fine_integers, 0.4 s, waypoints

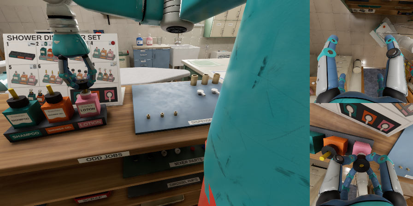R 492 -256 145, 1 0 -100, -96 -29 0, 34, tips 0 -23 123, 23 0 123, 0 24 123, -25 0 123. L 436 285 323, 0 0 -100, 0 -100 0, 126, tips 0 73 123, 73 0 123, 0 -73 123, -73 0 123. Base. Head -58 31. Camera 124 -76 280, 45 -73 -52, -85 -53 0
49230,-25600,14484,-25163,18767,-70,3376,0,-2288,12306,2300,0,12280,0,2427,12287,-2460,0,12279,43600,28524,32280,31415,7,-32,12610,0,7272,12312,7280,0,12308,0,-7277,12310,-7279,0,12309,0,0,0,-10128,5415

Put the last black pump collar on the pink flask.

49225,-25577,13460,-25163,18768,-76,1870,0,-1471,11993,1279,100,11876,-200,1207,11791,-1634,100,11972,43593,28514,32286,31416,6,-17,12610,0,7273,12311,7280,0,12308,0,-7277,12309,-7280,0,12308,2,-6,-1,-10125,5415
